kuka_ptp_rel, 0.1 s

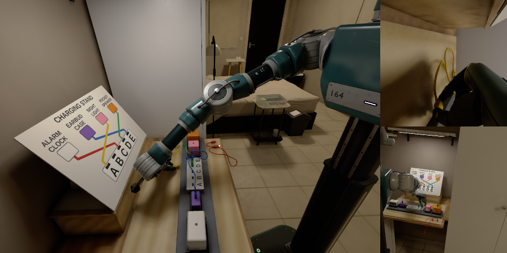R joints 70 10 -126 26 -101 99 -95, 548 -297 38, -67 -19 -72, 23 -97 4, 4, tips 16 34 124, 16 61 125, 7 44 65, -10 43 57, -22 42 52. Torso joints 844. Base. Camera 628 282 556, -25 -84 -49, -95 31 -5

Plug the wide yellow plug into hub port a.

GRIP(0.0)
